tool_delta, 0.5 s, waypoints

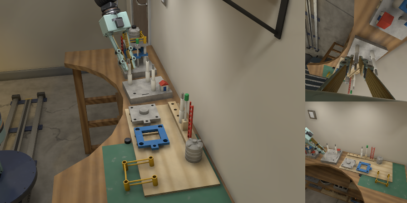R -117 639 1359, 31 82 -48, 84 -1 53, 24. Camera 772, 0 53 85, 100 1 0

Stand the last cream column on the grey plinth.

R478503428500503499500
